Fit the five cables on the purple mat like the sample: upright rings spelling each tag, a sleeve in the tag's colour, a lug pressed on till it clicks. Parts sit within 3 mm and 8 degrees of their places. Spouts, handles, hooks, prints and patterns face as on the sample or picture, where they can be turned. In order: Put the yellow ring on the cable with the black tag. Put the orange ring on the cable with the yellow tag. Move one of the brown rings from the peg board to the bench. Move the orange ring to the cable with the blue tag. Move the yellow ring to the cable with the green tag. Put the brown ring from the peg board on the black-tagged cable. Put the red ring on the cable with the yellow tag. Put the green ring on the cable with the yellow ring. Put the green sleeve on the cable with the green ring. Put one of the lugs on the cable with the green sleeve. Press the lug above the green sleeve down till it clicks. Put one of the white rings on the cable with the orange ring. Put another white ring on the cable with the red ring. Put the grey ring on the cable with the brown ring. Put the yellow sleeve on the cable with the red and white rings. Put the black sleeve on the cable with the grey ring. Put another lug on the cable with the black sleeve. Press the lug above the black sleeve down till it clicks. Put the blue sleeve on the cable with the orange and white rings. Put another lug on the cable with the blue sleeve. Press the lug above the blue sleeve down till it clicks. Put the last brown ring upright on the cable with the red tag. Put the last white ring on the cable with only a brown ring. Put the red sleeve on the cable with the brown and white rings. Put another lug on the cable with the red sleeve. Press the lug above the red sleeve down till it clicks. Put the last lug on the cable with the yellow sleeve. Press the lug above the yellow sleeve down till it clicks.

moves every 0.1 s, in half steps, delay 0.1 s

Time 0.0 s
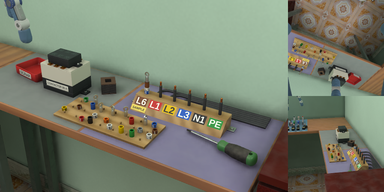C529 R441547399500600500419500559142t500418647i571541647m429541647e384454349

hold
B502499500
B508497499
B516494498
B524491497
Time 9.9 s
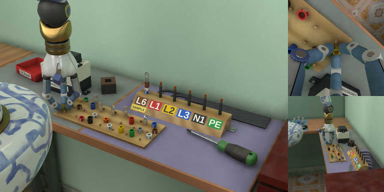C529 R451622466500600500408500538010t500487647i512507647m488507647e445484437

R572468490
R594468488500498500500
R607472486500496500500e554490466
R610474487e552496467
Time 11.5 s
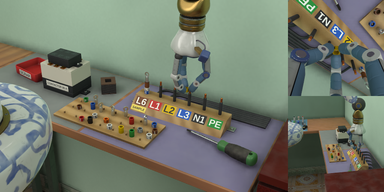C529 R533603456499600500405499530010t500487647i512507647m488507647e487491414

R536500496
R513500499
hold
hold
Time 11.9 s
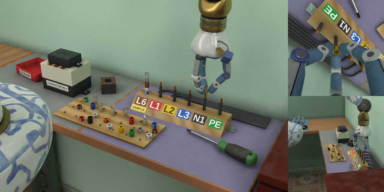C529 R543603455500600500404500530010t500487647i512507647m488507647e491495413

R500504500
R500508500
R500510500
R500508500
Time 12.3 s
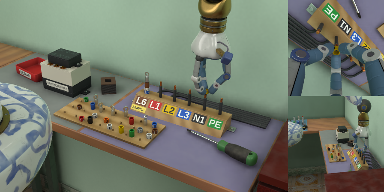C529 R543604455500600500404500530010t500487647i512507647m488507647e491496413

R500508500
hold
R500504500
hold
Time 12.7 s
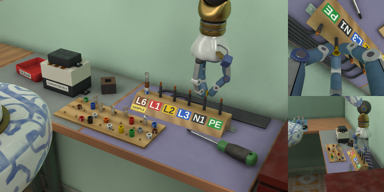C529 R543606455500600500404500530010t500488647i512507647m488507647e491496413

hold
Rt500504498i496497498m505497497
Rt500508496i491494495m510494494
Rt500511494i487492492m514492491
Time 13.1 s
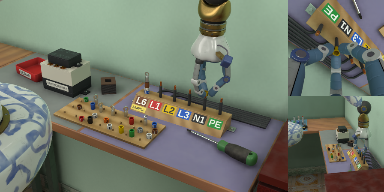C529 R543606455500600500404500530010t500488647i512507646m489507647e491497413

R500502500
R500510500t500510495
R498518501e501510509
R498530501e503516512
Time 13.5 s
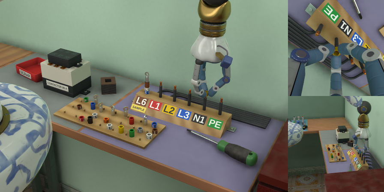C529 R543607455500600500404500530007t500489646i511506646m490506646e491497414

R498536501
R499540498500498500500
R497538499
R497530499
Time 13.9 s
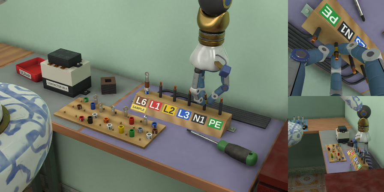C529 R543613455500600500404500529007t500489646i511505646m490506646e492500415

R500522500
hold
hold
R497506499
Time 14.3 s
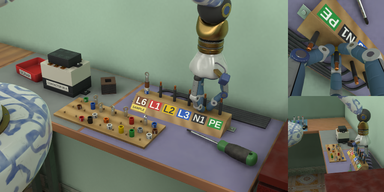C529 R543617455500600500404500529007t500489646i511506646m490506646e493503416

hold
Rt500507497i490495495m509494495
R497502499t500503499i496498499m503498499
R498498501t500499500i501500500m499500500
Rt500499500i501501500m499501500
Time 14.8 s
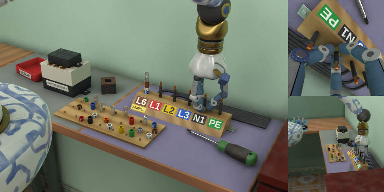C529 R543617455500600500404500529008t500488646i511506646m490506646e493503416

R500500500t500499499i502501499m499501499
Rt500498499i502501499m498501499
Rm498501500
R499496498i501501500m499501500
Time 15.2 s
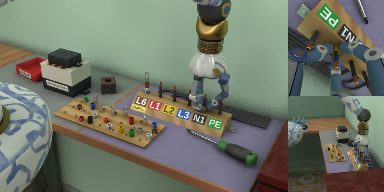C529 R542617455500600500404500529013t500486646i514507646m488507645e493503416

R499476498t500499501m499501501
R500452500t500498501i500501501m499501501
R500438500
R496438500m499500500
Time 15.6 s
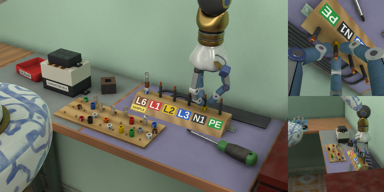C529 R542610455500600500404500529016t500484646i515508646m486508646e492499415

R476456499500498500500m499500500
R448476497500494500500
R420490497498486501500
R401494494499480503500i500501500
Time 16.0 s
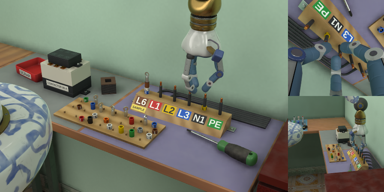C529 R535602455501600500403501526017t500483647i514508647m486508646e488491413

R392500495501476502500
R391504493500474500500
R391510493498474501500
R394514494498476501500
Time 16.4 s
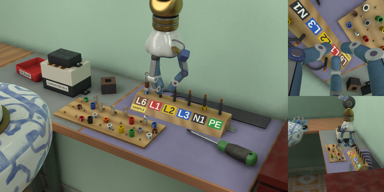C529 R513603453501600500400501509018t500483647i514509647m486508646e479481412

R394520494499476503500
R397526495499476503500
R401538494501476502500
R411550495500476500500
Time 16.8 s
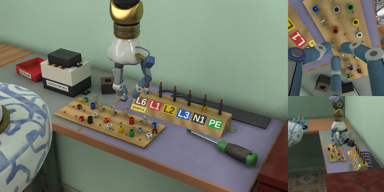C529 R492608452500600500400500492018t500483647i514509647m486508646e471477414

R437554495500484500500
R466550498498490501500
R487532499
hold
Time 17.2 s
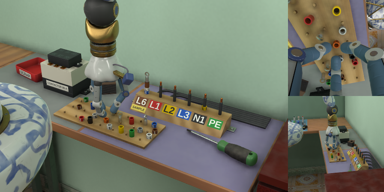C529 R480618451500600499402500481018t500483647i514509647m486508646e468480422

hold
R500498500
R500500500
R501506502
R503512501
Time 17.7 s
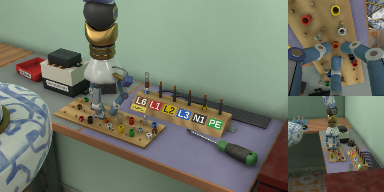C529 R480619451500600500402500481018t500483647i514509647m486508646e468481423

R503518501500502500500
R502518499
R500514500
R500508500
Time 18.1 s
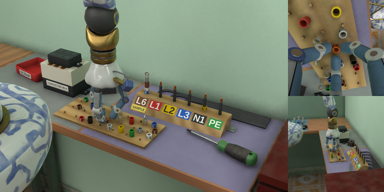C529 R480622451500600499402500482018t500483647i514509647m486508646e469484425

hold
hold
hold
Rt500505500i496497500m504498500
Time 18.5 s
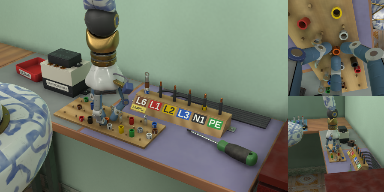C529 R480623451500600500402500482018t500483647i514509646m486508646e470485426

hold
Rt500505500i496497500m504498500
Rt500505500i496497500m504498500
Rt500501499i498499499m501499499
